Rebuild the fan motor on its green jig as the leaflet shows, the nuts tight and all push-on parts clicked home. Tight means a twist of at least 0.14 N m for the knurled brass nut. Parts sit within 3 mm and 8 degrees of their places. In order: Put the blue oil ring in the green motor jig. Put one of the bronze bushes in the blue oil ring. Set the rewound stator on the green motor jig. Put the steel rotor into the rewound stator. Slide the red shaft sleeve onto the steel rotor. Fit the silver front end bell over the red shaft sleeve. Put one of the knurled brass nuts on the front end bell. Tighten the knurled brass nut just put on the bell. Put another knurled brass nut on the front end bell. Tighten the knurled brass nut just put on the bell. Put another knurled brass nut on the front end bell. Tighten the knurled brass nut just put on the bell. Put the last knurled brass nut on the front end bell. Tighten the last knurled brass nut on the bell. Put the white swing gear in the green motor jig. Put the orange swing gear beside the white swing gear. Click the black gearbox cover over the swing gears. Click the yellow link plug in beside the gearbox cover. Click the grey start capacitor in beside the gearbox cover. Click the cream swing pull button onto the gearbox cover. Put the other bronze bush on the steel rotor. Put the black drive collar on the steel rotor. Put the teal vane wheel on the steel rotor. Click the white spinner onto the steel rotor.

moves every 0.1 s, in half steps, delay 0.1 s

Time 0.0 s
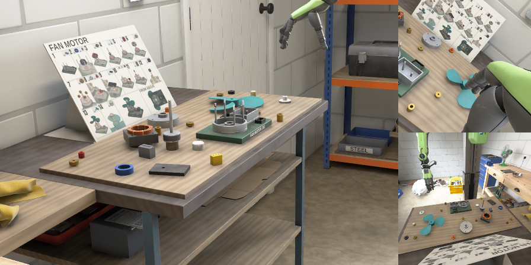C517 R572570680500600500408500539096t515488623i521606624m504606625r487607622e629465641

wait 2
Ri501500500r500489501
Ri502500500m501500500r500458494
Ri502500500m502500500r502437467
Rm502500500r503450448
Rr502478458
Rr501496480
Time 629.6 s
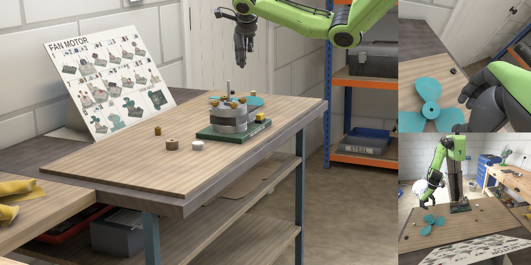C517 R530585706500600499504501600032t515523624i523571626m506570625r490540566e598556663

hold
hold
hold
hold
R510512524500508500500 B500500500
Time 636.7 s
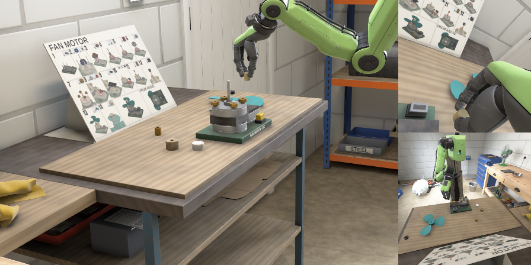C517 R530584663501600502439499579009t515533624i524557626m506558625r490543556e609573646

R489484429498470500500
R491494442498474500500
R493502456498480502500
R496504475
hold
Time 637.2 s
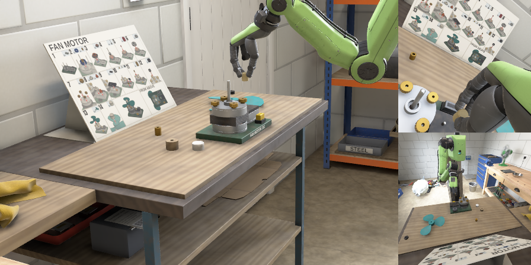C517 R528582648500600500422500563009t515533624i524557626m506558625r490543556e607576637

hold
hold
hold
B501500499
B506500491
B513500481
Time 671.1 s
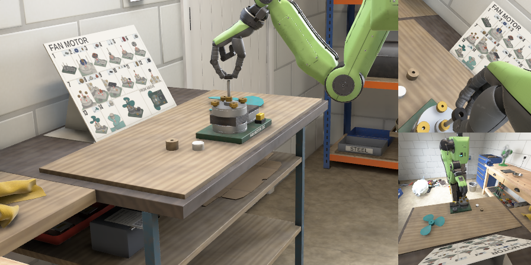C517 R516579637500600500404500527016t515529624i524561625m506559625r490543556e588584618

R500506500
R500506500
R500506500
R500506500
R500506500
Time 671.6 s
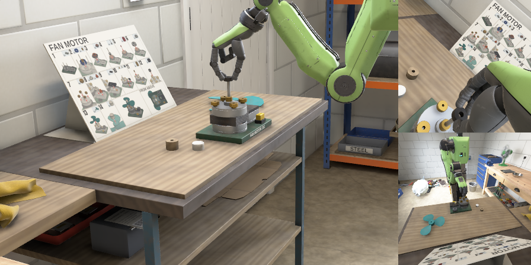C517 R516581637500600500404500528016t515529624i524561625m506559625r490543556e589584618

R500506500
R500506500
hold
hold
hold
R500508500
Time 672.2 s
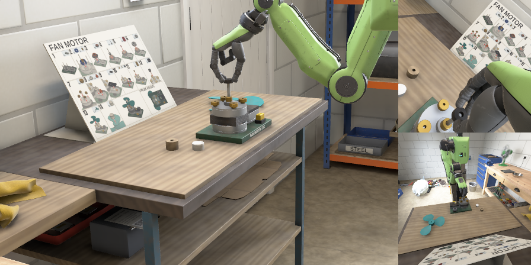C517 R516582637500600500404500528016t515529624i524561625m506559625r490543556e590584618

R500514500
R500524500
R500528500
R500528500
R500522500
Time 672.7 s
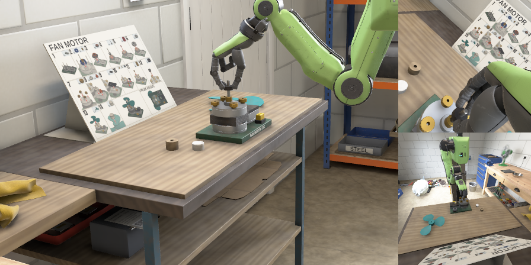C517 R516588637500600500404500528016t515529624i524561625m506559625r490543556e594586617

R500516500
R500510500
R500508500
R500506500t501510498i499495499m500494498
Rt500503499i499498499m500498499
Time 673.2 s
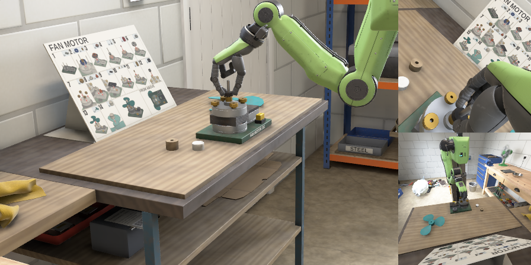C517 R516591637500600500404500528016t515529624i524561625m506559625r490543556e596586616

Rt500499500i500501500m500501500
Rt500498500i500502500m500502500
Rt500498500i500504500m500504500
Rt500496500i500504500m500504500
Rt500494500i500508500m500510500r500498504
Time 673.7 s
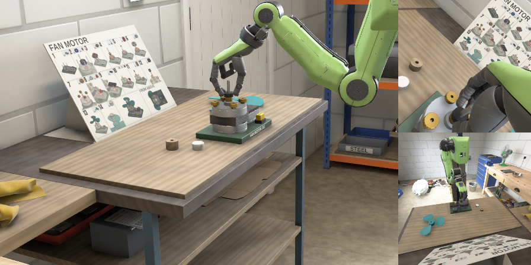C517 R516591637500600500404500528023t515525624i524565625m506563625r490543556e596586616

Rt500497500r500497506
Rr500498508
hold
Rr500500504
hold
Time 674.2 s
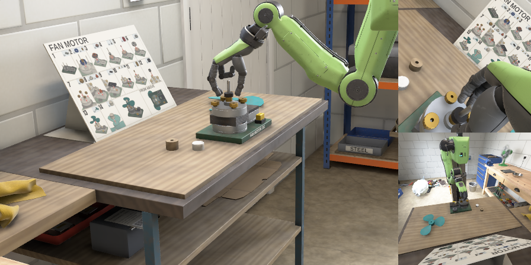C517 R516591637500600500404500528034t515522624i524571625m506571625r490540565e596586616

hold
R500470500m501500500r500500501
R500440500
R500426500
R500434500
R500458500
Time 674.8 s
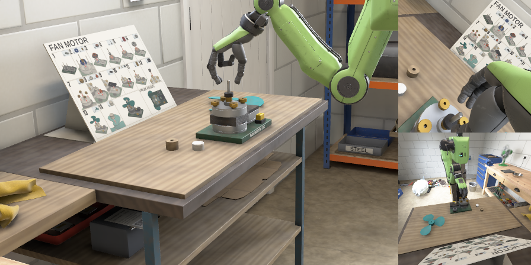C517 R516579637500600500404500528034t515522624i524571625m507571625r490540566e587583619

hold
hold
hold
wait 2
Rt500496501i499505501m499496498
Rt500486502i497517502m498483487
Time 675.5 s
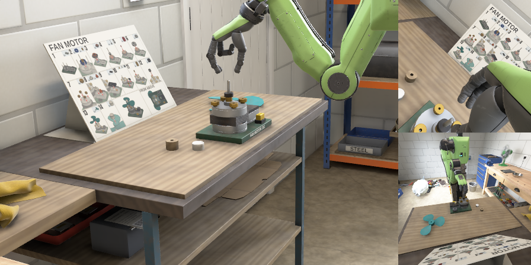C517 R516576637500600500404500528035t515522624i524572626m506570625r490540566e585583619

Rt500475501i496525501m499474468
Rt500471498i495527497m500479458
Rt500479497i494518496m501492469
Ri495509497m501500483
Rm501500492
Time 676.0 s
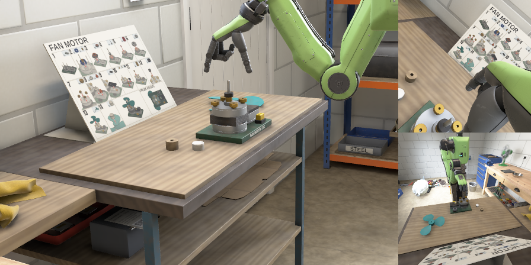C517 R516576637500600500404500528069t515490624i517604624m506544580r490540566e585583619

hold
Rm500499498
R500498500t500506501i500494501
R502494516500510500500t500515502i500483502
R502488541500520500500t500516501i500483501
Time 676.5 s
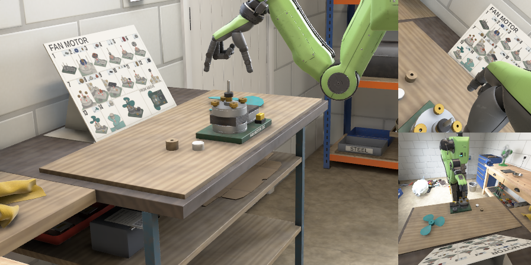C517 R516575638500600500405500530061t515495624i515598625m506544574r490540566e585582621

R503490559500528500500t500512500i500487500
R506498568502532500500t500510500i500495500
R507506572502532500500i500494500
R507510574502534500500t500502500i500498500
R504516578502534500500t500505500i500494500m500500499r500500499
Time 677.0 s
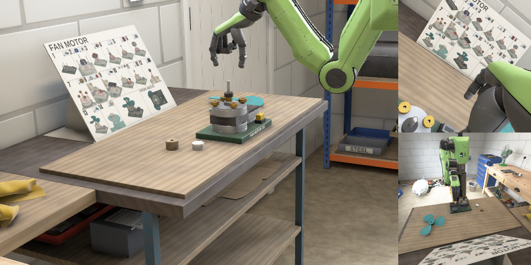C517 R518575654500600500415500553038t515510625i515583625m506544574r490540566e587581633

R506524580502532500500t500502500i500499500m500499500r500501500
R508532582502532500500t500503500i500494500m500500499r500500499
R507538586502534500500t500500499i500501500m500500501r500500501
R507540588502534500500
R508542592502532500500t500499500
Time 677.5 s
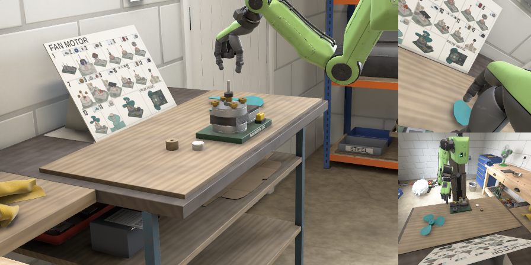C517 R519584677500600501437499578034t515513624i515580625m506544575r490540566e595577649

R508542592502532500500
R508542594502530500500
R508540592502528500500
R508538590502526500500
R508534582500524502500
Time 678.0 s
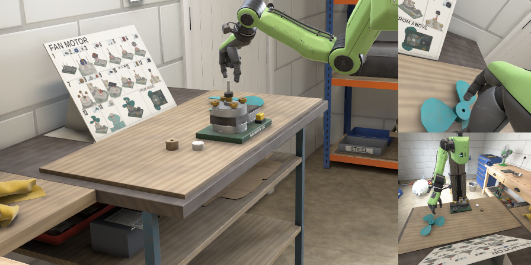C517 R521595702501600501460499592035t515512624i515581625m506544575r490540567e598572659

R507530570500518502500
R506524554500512500500
R506516541500510500500
R504510525
hold
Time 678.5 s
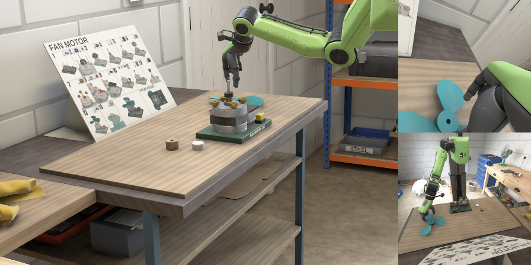C517 R522601715501600501472500596035t515512624i515581625m506544575r490540567e597568663

hold
hold
R500522500502494500500
R498546500502490500500
R498556498500488500500
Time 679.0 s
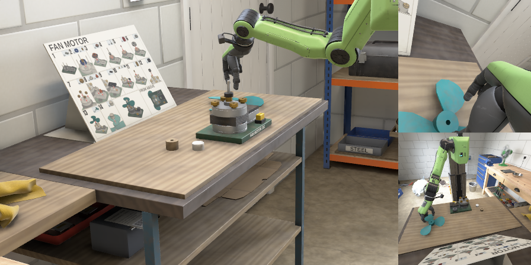C517 R522606715501600502468499595035t515512624i515581625m506544575r490540567e598570662

R498550498500490500500
R500538500500492500500
R500524500
R500512498500498500500
hold
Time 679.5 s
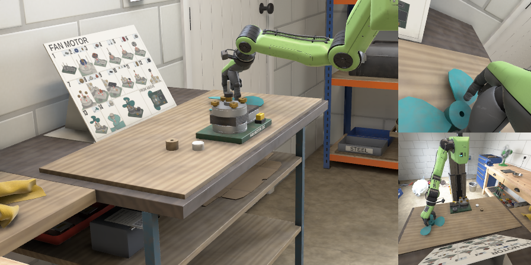C517 R522615715501600502463499593035t515512624i515581625m506544575r490540567e599571660

R500500500
hold
Rt500505500i500496500
Ri500495500
Rt500505500i500495500
Rt500504500i500495500
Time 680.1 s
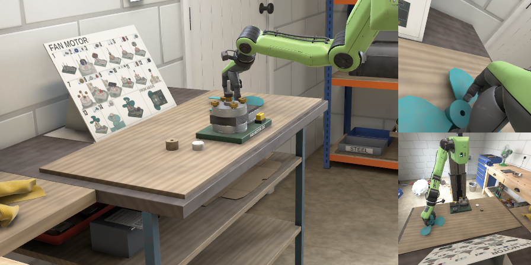C517 R522615715501600502462499593030t515516625i515578625m506544575r490540567e599571660

Rt500504500i500495500
Rt500504500i500495500
Rt499500500i500499500
Rt500507499i501492499m500500498r500500499
Rt501516497i502484497m500500497r500500497
Rt502522495i503478495m500500497
Rm500500497r500500497
Rt502522494i502478494m500500497r500500497
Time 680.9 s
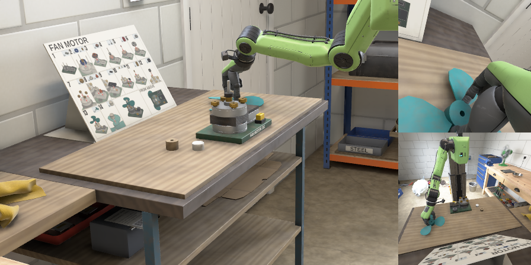C517 R522615715501600502462499593023t515521624i516573626m506544571r490540563e599571660

Rm500500497r500500497
Rm500500497r500500497
hold
R500496498m500500497r500501497
R500472498500502500500
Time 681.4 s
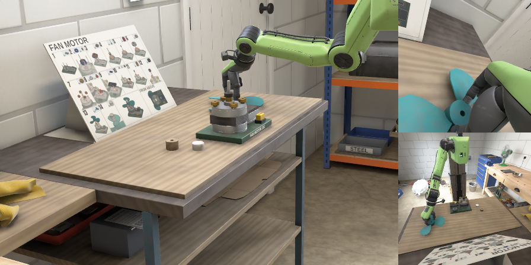C517 R522615715501600502462499593023t516521624i515573625m506544567r490540560e599571660

R499446492502504500500t501522495m500500497r500501498
R496428471502500500500
R496424447502494498500m500501498r500501498
R495430426500486498500
R495438414500480498500
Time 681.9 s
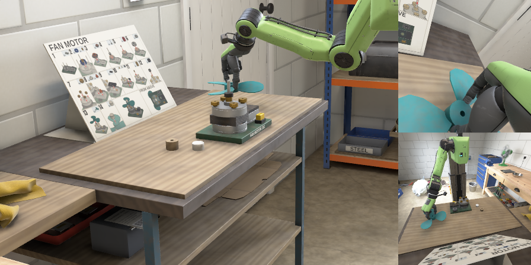C517 R522598705501600504459497591023t515521624i515573625m506545563r490542556e599572660

R494442410500476498500
R492442410500474500500
R492442408498474500500
R492442406498472498500
R492442406498468498500
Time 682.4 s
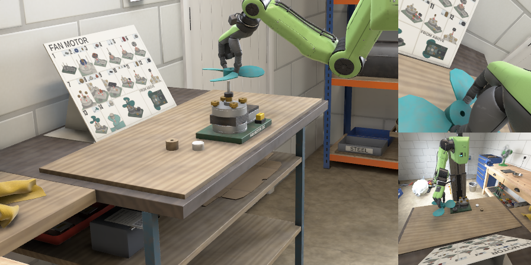C517 R520582682501600504439497580023t515521624i515573625m506545563r490542556e596575652

R492446408498466498500
R492456410498466500500
R491466414498466500500
R493478416498464500500
R492488418498464500500
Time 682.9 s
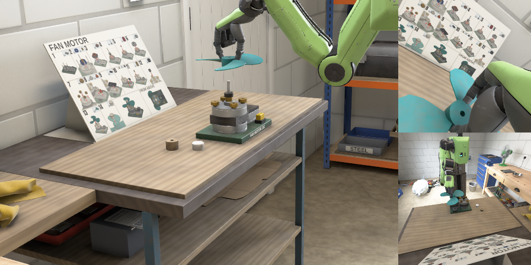C517 R518572659500600504418498557023t515521624i515573625m506545563r490542556e587578639

R494496420498466500500
R494498422498466500500
R495502426498466500500
R494510432498470500500
R497520453498480500500
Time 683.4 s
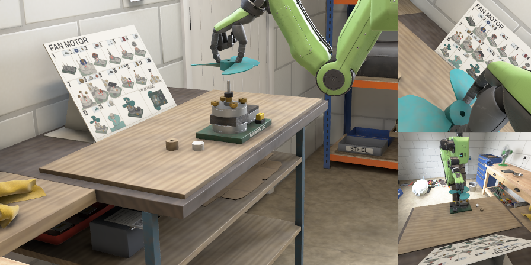C517 R517572642499600502405498532023t515521624i515573625m506545563r490542556e584581626

R498528475498490500500
R500520490500496500500
R500508498500498500500
hold
hold
R498500500
